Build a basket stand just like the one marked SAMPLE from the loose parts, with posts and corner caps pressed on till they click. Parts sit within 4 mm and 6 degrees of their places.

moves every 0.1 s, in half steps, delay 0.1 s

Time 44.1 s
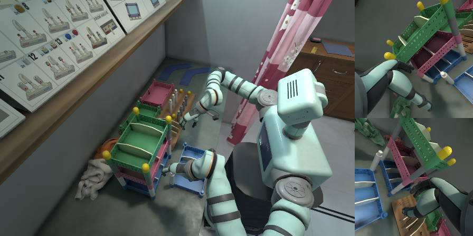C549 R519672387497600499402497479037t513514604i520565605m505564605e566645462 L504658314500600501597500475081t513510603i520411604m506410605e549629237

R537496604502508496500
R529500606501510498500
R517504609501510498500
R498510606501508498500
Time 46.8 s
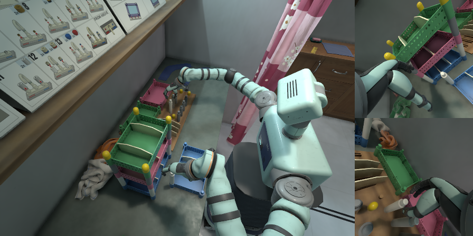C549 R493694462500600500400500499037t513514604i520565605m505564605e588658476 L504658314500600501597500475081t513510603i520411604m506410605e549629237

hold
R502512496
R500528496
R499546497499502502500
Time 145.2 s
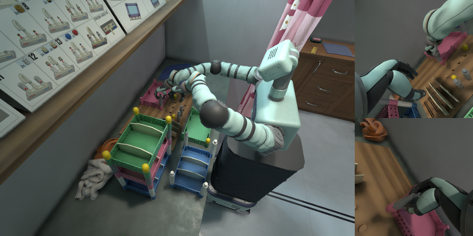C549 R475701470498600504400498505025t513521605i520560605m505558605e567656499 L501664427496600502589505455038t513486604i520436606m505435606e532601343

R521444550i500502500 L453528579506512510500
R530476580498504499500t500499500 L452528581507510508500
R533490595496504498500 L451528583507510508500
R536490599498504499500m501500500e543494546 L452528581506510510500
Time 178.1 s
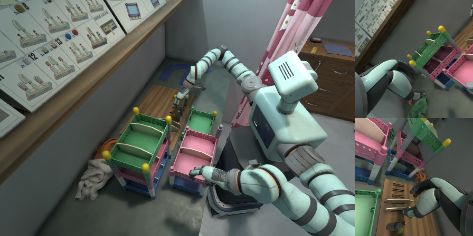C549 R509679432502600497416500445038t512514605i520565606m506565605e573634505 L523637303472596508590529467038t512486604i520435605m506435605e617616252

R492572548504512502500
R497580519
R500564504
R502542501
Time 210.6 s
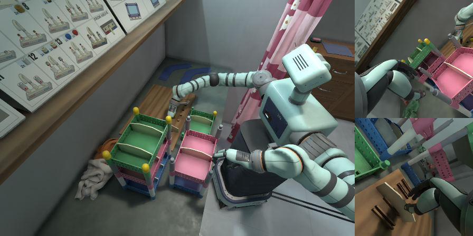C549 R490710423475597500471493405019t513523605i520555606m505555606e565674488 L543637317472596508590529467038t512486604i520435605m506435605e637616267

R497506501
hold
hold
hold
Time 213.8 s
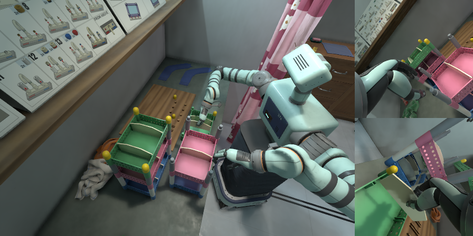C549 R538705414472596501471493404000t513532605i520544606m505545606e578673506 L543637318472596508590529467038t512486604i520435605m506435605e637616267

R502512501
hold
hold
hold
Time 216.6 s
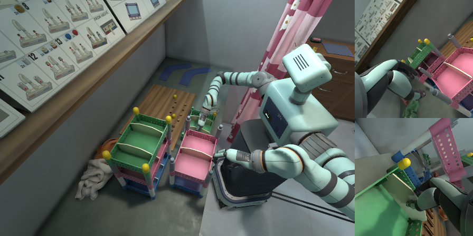C549 R538719415474597497468489406000t513532605i520544606m505545606e584683505 L543637318472596508590529467038t512486604i520435605m506435605e637616267

R502510501
hold
hold
hold
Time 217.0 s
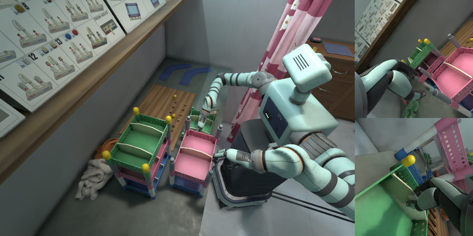C549 R538722415474597497468489406000t512532605i520544606m505545606e585685505 L543637318472596508590529467038t512486604i520435605m506435605e637616267

Rt501505499i499497499m500498499
Rt500499500i500499500m500499500
Ri500501500m500501500
R502498501t500499500i500502500m500502500
Rt500498500i500505501m500503500
Rt500498500i500505500m500503500
R502496501t501492500i501513500m500508500
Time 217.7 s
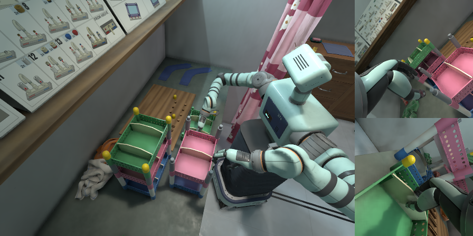C549 R538722414474597497468489406004t512530605i520545606m505548606e585685505 L543637318472596508590529467038t512486604i520435605m506435605e637616267

Ri500511499
Rt500496499i500508499
R502494501i500502499
R502484501
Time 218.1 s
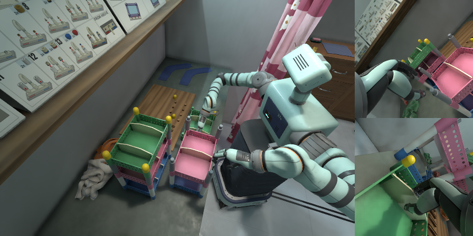C549 R538722415474597497468489406019t513524605i520555606m505555606e585685505 L543637318472596508590529467038t512486604i520435605m506435605e637616267

R499468502
R491448509501504498500
R480436521500508496500t500497500i500502499m500502499
R456454540498516492500t500492501i500508500m500508500
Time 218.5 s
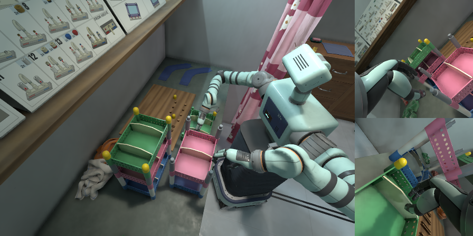C549 R536714416475597498466490407018t512524604i520555606m505555606e583680506 L543637318472596508590529467038t512486604i520435605m506435605e637616267

R435480558498524487500t500491501i500509500m500509500
R427492568499526486500
R426494570498526487500
R427494568498526487500
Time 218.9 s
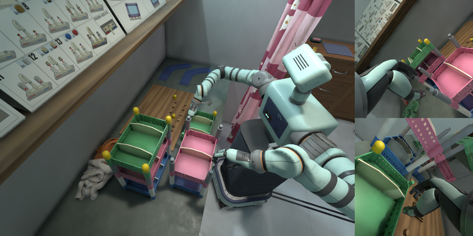C549 R522710429485599500450492414035t512516605i520563606m505564606e581672509 L543637318472596508590529467038t512486604i520435605m506435605e637616267

R428494566498526487500
R428494566499526488500
R429498564499526488500
R443514551498520490500
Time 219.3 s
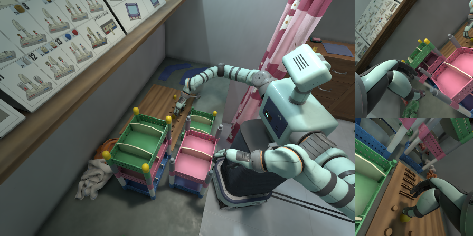C549 R506709444495600500433497426036t512515605i520564606m505564606e579668509 L543637318472596508590529467038t512486604i520435605m506435605e637616267

R462532537501514494500
R482532520502508496500
R496526507
R502516501
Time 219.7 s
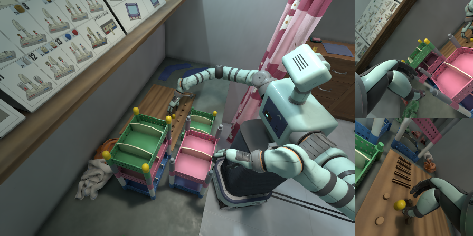C549 R498716451501600500427501432036t512515605i520564606m505564606e577670505 L543637318472596508590529467038t512486604i520435605m506435605e637616267

R503508499
hold
hold
hold
R504506497
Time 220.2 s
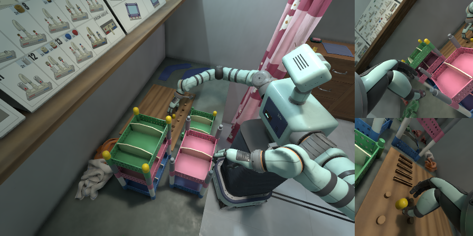C549 R498718451500600500427500432036t512515605i520564606m505564606e577671505 L543637318472596508590529467038t512486604i520435605m506435605e637616267

R504516497499502502500
R503530499
R503538499t501506500i500496500m500497500
R503532499t501508500i500494500m500494500
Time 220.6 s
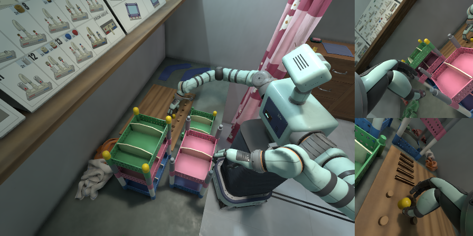C549 R499722450500600500426500433036t512515605i520564606m505564606e578674504 L543637318472596508590529467038t512486604i520435605m506435605e637616267

R503520499
R502508501t500507500i500494500m500494500
Rt500505500i500494500m500494500
Rt500505500i500494500m500494500
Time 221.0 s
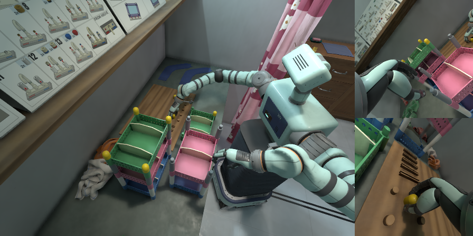C549 R499728450500600500426500433023t513523605i520558606m505558606e578677503 L543637318472596508590529467038t512486604i520435605m506435605e637616267

Rt500504498i500498499m500498499
Rt501510497i499497499m500497498
Rt501515495i499496498m500496497
R503494499i499495498m500494497
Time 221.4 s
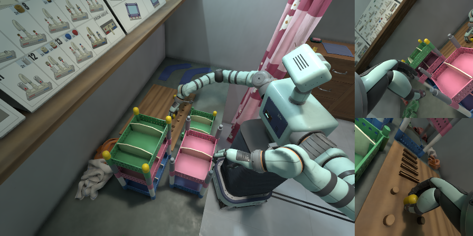C549 R499728450500600500426500433020t513523605i520555606m505556606e578677503 L543637318472596508590529467038t512486604i520435605m506435605e637616267

R503482499i499493498
R505468496m500493498
R510452478500502500500
R516440457500506500500
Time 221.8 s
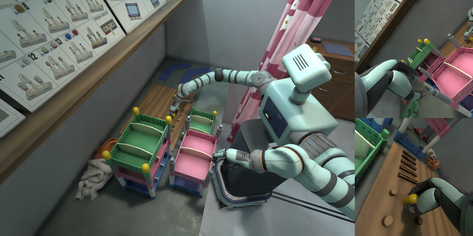C549 R499724450500600500426500433018t513525604i520555605m505557605e578675504 L543637318472596508590529467038t512486604i520435605m506435605e637616267

R524450434500512500500
R531466417500514500500
R532474411500514500500e473510465
R533476409500514500500
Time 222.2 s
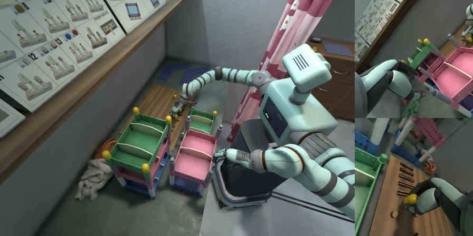C549 R504715436499600500421500439018t513525604i520555605m505557605e574672502 L543637318472596508590529467038t512486604i520435605m506435605e637616267

R535476410498514499500
R534476411498514499500
R530478419500514500500
R525480432500512500500
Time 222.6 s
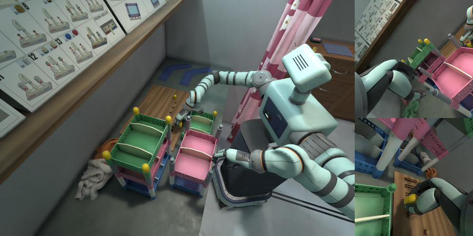C549 R510710416500600500415500448018t513525604i520555605m505557605e567673492 L543637318472596508590529467038t512486604i520435605m506435605e637616267

R518494458
R510508481500502500500
R505510496
R502506501
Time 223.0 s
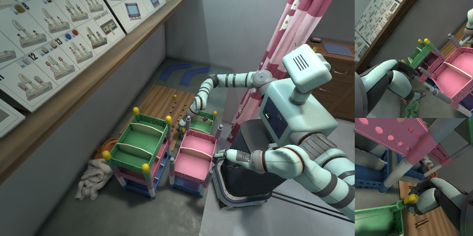C549 R514709405500600501412500453018t513525604i520555605m505557605e564674485 L543637317472596508590529467038t512486604i520435605m506435605e637616267

hold
hold
hold
R501502503496502503500t502517494i499491497m500491496
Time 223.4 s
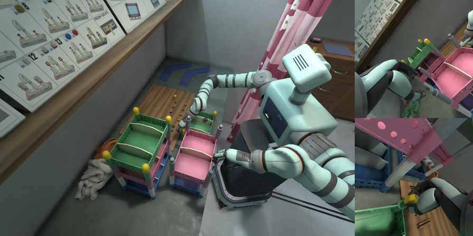C549 R514710405500600500412500453018t513525604i520555605m505557605e564675484 L543637318472596508590529467038t512486604i520435605m506435605e637616267

R502508505495502504500t502519494m500490496
R502514505495502504500
R503518504
R502520501498500504500
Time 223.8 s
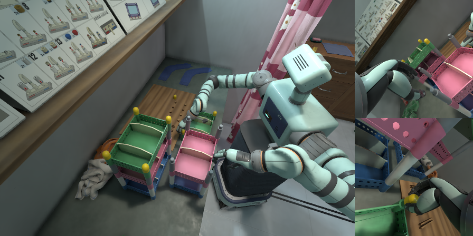C549 R514713406497600498411496454018t513525604i521555605m506556605e565677486 L543637318472596508590529467038t512486604i520435605m506435605e637616267

R502524501499500502500
R501528503
R501520503
R501512503
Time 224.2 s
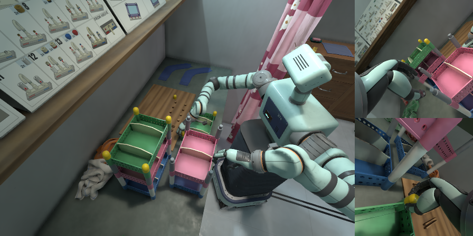C549 R514718405496600497411495454017t513525604i521554605m506556605e567680486 L543637317472596508590529467038t512486604i520435605m506435605e637616267

R501510503
hold
hold
R501502503t501510497i499496499m500495499
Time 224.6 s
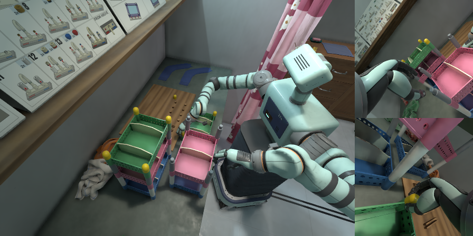C549 R514718405496600497411495454017t513525604i521554605m506556605e567681485 L543637317472596508590529467038t512486604i520435605m506435605e637616267

R501498503t500501500i500501500m500500501
R501498503t500499500m500501500
R501496503t500499500i500502500m500502500
R503482504t500499500i500502500m500502500
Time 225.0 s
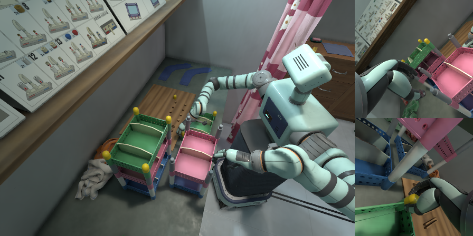C549 R514718405496600497411495454021t513523605i521556605m506557605e567681485 L543637317472596508590529467038t512486604i520435605m506435605e637616267

R502468505t500498500i500503500m500503500
R498458524500502500500t500491500i500507501m500507500
R495456547500504500500i499507501m500506500
R491474572501508498500t499494499i499506500m500504500
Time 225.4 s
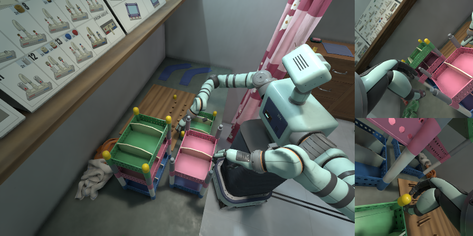C549 R513711409496600497411496455030t513518605i521561605m506562605e566677488 L543637317472596508590529467038t512486604i520435605m506435605e637616267

R488494594501510498500t499498500i499502500
R486502602501510498500
R486504602501510498500
R486506602501510498500
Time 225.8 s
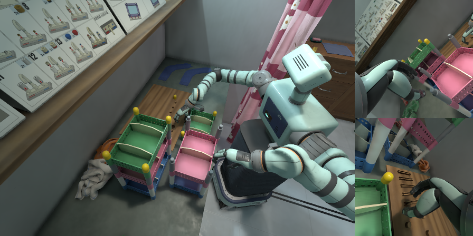C549 R510710429497600498408497462037t512514605i520564606m506564605e573672500 L543637318472596508590529467038t512486604i520435605m506435605e637616267

R487506600501510498500
R485504601503510499500
R485504601503512499500
R487504600500512500500
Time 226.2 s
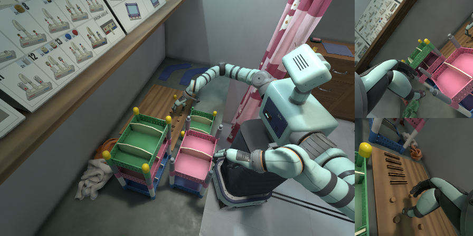C549 R507712452498600499405498469037t512514605i520564606m506564605e582668511 L543637318472596508590529467038t512486604i520435605m506435605e637616267

R487504600500510500500
R487506600501510498500
R486504602503510499500
R486504602503510499500
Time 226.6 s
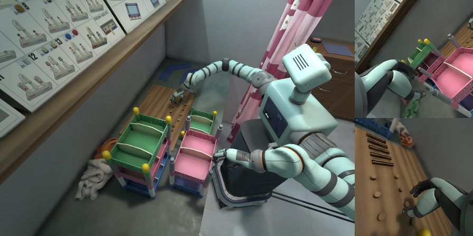C549 R504714474499600499403499477037t512514605i520564606m506564605e589663517 L543637318472596508590529467038t512486604i520435605m506435605e637616267

R487504597501512498500
R489504592501512498500
R491504581503508499500
R492506557502506501500
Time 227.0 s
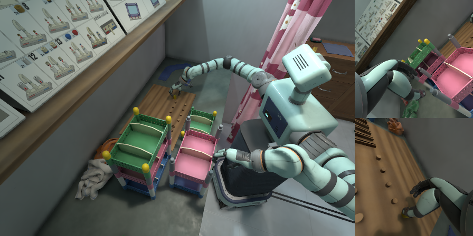C549 R500715495501600500401501484037t512514605i520564606m506564605e593660520 L543637318472596508590529467038t512486604i520435605m506435605e637616267

R496506532502504501500
R501506512
R502504501
hold
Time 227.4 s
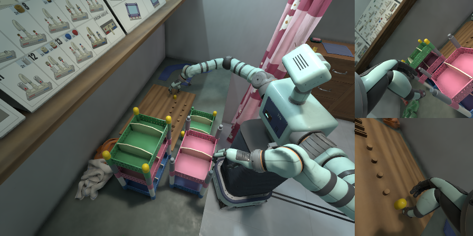C549 R499717502501600500401501487037t512514605i520564606m506564605e593661520 L543637318472596508590529467038t512486604i520435605m506435605e637616267

R503498499
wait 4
R501496498
R502494496
hold
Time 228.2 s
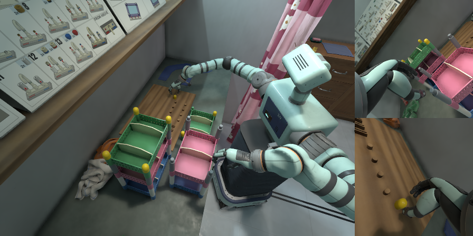C549 R499718502500600500401500487037t512514605i520564606m506564605e593661520 L543637318472596508590529467038t512486604i520435605m506435605e637616267

hold
hold
R503506499
R504518497
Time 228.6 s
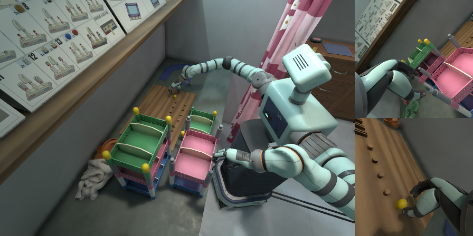C549 R499717501500600500401500487037t512514605i520564606m506564605e593661520 L543637318472596508590529467038t512486604i520435605m506435605e637616267

R504532497499500502500
R503540499t500504500i500497500m500497500
R503532499t500506500i500495500m500495500
R503520499t500506500i500494500
